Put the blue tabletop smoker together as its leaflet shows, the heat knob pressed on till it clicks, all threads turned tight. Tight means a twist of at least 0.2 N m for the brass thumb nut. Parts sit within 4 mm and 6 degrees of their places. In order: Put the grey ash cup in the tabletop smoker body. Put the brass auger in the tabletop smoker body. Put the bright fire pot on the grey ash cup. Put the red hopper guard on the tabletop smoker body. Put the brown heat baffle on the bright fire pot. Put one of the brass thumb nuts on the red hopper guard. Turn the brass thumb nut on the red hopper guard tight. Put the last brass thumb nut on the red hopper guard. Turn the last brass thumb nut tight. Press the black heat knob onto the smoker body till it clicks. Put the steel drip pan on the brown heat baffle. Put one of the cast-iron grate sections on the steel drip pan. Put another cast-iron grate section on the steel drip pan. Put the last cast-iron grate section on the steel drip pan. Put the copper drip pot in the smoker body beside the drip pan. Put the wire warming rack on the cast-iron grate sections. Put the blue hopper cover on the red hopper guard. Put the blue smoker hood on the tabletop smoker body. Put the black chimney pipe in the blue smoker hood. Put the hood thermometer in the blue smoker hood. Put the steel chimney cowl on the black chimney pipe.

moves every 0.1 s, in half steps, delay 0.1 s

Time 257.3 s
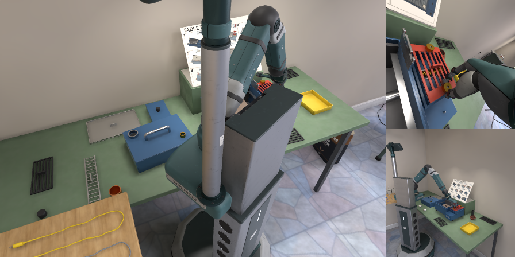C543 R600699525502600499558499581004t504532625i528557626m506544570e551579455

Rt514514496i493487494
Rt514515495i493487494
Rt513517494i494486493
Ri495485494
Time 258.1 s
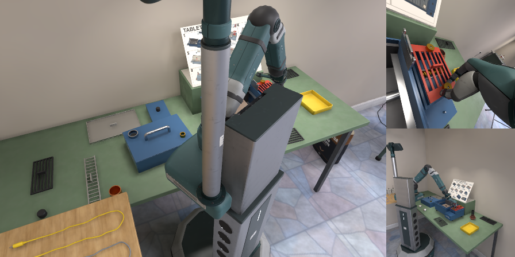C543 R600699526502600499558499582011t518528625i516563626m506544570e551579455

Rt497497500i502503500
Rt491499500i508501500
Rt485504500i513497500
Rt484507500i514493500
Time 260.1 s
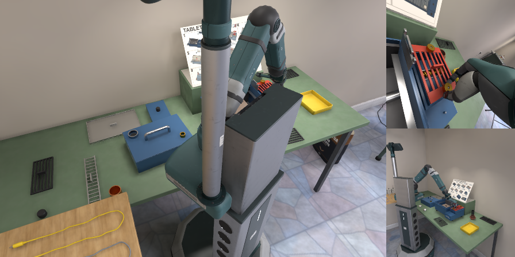C543 R600699526502600499558499582009t509528624i517561626m506544570e551579455

Rt508496500i498506500
Rt505497500i499504500
Ri501502500
Rt499499500
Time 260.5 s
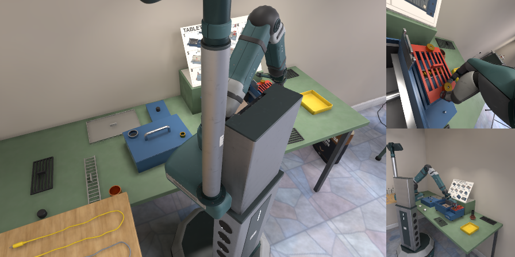C543 R600699526502600499558499582016t516524624i515567626m506544570e551579455

Rt500501500i499500500
Ri499500500m500500501
Rt499501500i499501500m500500502
hold
R500500500498496499500t499497500i500505500m500500502
R498500501494486491500m500500502
R496500501490476486500t500497500
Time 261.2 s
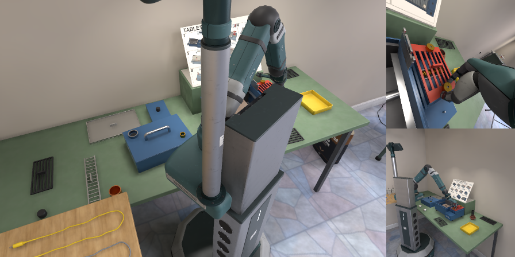C543 R600699525503600498556500583018t515524624i515570626m506544573e551579455

R494500502490472484500
R497500503492474484500
R496500501492476484500
R496500501494478485500
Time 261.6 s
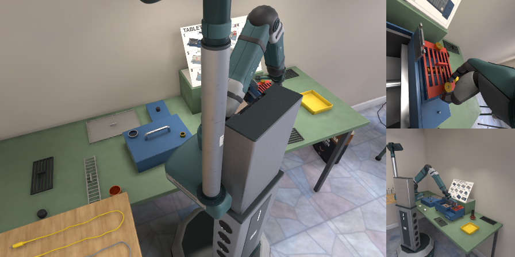C543 R600699526515599493541500591021t515522624i515572626m506544574e551579456

R496500501497484488500
R498500501498490492500
hold
hold
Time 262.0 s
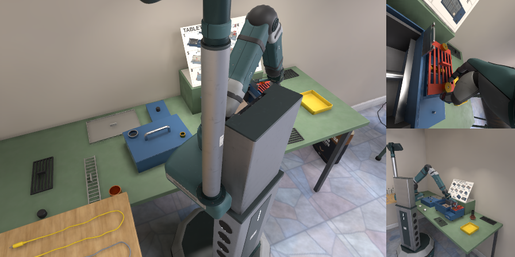C543 R600699526524597493529500596021t515522624i515572626m506544574e550578456

Rt500505500i500494500
R499502498t500506500i500493500
Ri500493499
R499500498t500505500i500492499
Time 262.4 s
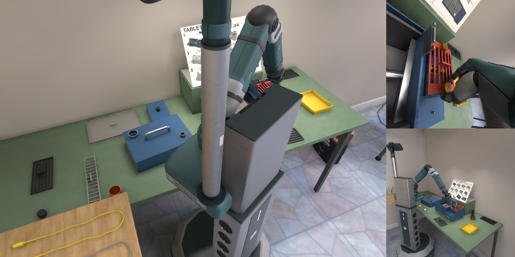C543 R600699526525597493529500596016t515525624i515568626m506544574e550578456

Rt500504500
Rt500502500i500499500
R500500500502510508500t501513496i502487496m500500499
R502500499504520515500t503526490i505474489m500500497
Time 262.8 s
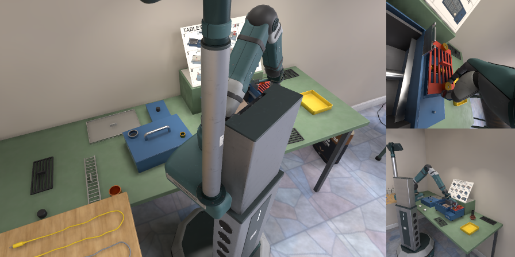C543 R599699525525597493529500596011t515528625i515564626m506544574e550578456

R504498499506524517500t505535484i507465482
R504498499508524516500m500500497
R502498499508526516500t505534485m500500497
R504498499508526516500t508534485m500500497
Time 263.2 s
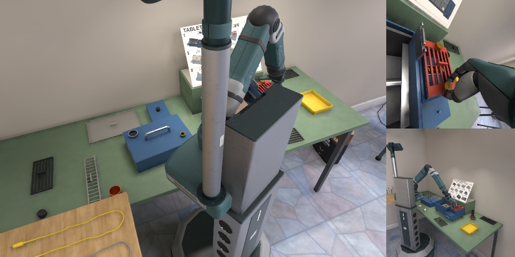C543 R599699525510599495546500589008t512530624i517562625m506544570e551579456

R505498497510526516500t510534484m500500497
R505498497510526514500
R505498497509520510500t513535484m500500497
R505498495506516507500
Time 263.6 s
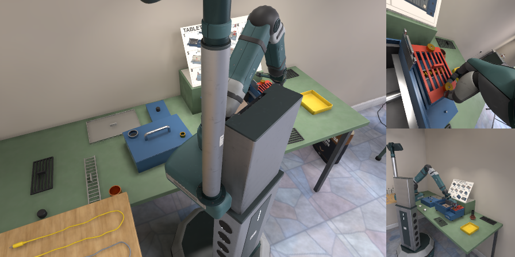C543 R599699526500600500560500580007t508530623i517562625m507544567e551579455

R505498495506512507500
R505498495505512505500t516535484i505468484m500501497
R505498495505512505500
R505498495505512505500
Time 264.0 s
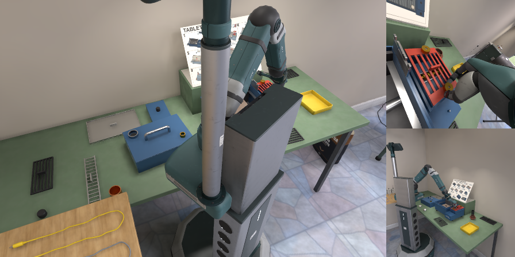C543 R599699526495600505568500574007t508531623i517562625m507544565e552579455

R505498495505512505500
R505498495505510505500t517535484
R505498495505510505500
R505498495505510505500
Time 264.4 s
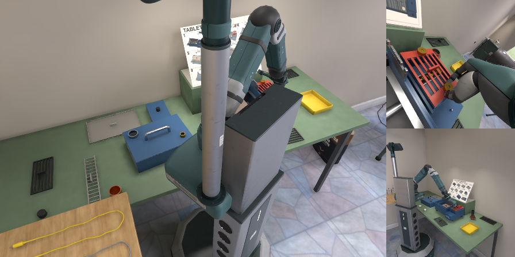C543 R599699526492599509573500568008t508531623i517562625m507545563e552579455

R503498495503508503500t518535483
hold
hold
R503498497
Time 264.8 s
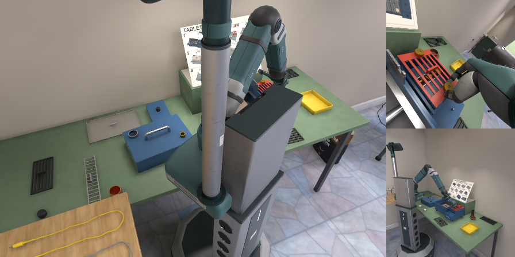C543 R600699525490599512576500565008t509531623i517563625m507545563e552579455

Rt519535483
Rt511519494i502482494
Rt499500500i500500501
Rt499498500i500502500
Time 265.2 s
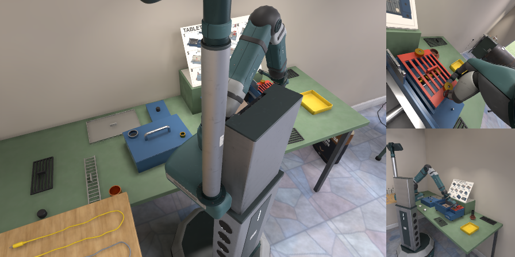C543 R600699525490599511576500565008t510530623i517563625m507545563e552579455

Rt500496500i500504500
Rt503491500i500509499m500499503
Rt505491500i498510499m500499507
Rt505494501i498505500m500498507
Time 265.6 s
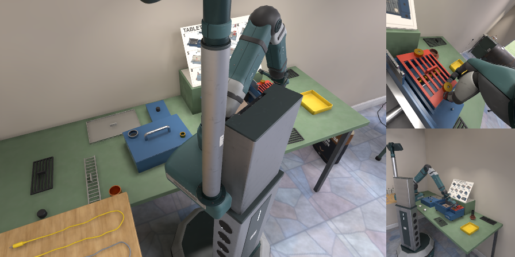C543 R600699525490599512576500565015t510526624i517568626m507545563e552579454

Rt503499500m500499507
Rm500500505
Rt501501500i500499500
hold
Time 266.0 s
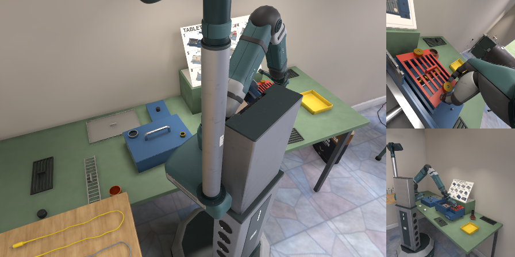C543 R600699525490599512576500565022t514521624i515573625m507543572e552578454

Rm500500501
hold
R500488500
R500466500
R499462498
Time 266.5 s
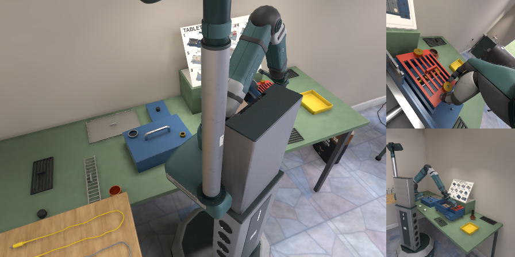C543 R600698525490599512576500565022t515521624i515573625m507543574e552578454

hold
R500496500
R501500502
hold
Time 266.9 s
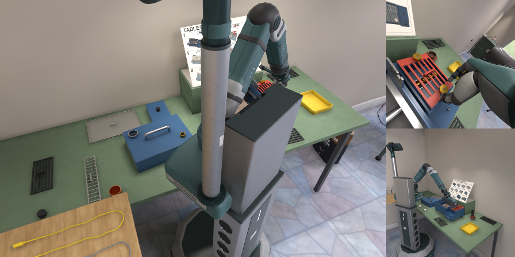C543 R600693525490599512576500565022t515521624i515573625m507543574e550575452

hold
hold
Rt500497501i500505501m499500504
Rt500487502i501515502m498505523
Rt500476501i503525501m497528544
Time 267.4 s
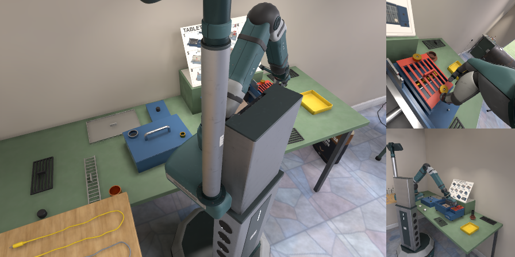C543 R600693525490599512576500565023t515520624i515574626m506543575e550575452

Rt501473499i507525498m500552545
Rt501478497i504516497m502553528
Ri505508498m501537509
Rm501519500
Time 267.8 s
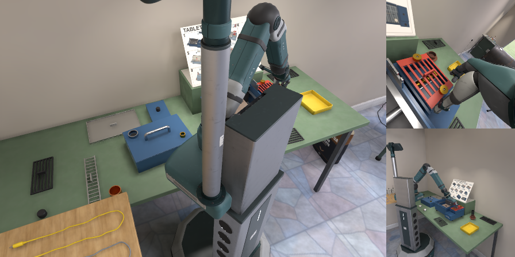C543 R600693525490599512576500565086t515492624i521599626m505587625e550575452

hold
R496498501500500500500t500505501i501495500m500494499
R476490504500496500500t500512501i500488501m500488500
R451480509500492500500t500516501i500489500m500487500
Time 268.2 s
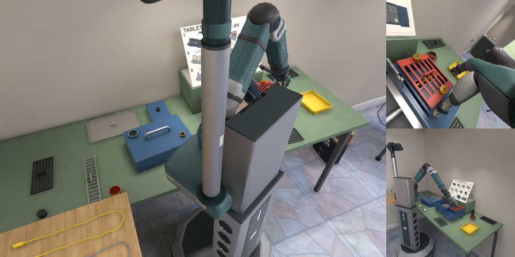C543 R600693525490599512576500565096t515489623i524604625m506604625e550575452

R428470510500488500500t500513500i500493499m500487500
R414466510500484500500t500512500i501493499m500488500
R403468509500482500500t500513500i500489500m500488500
R395474509500482500500t500506500i500489500m500495500
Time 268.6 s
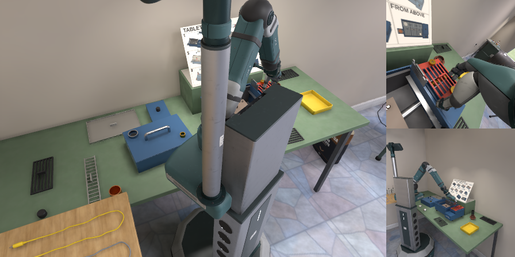C543 R586687527489599511570500571068t516506624i524591625m506586625e542570449

R390480508501480502500t500504500i500490500m500495500
R387486504499478502500t500503500i500495500
R387490502499478502500i500497500
R386492500501478502500t500503500i500498500
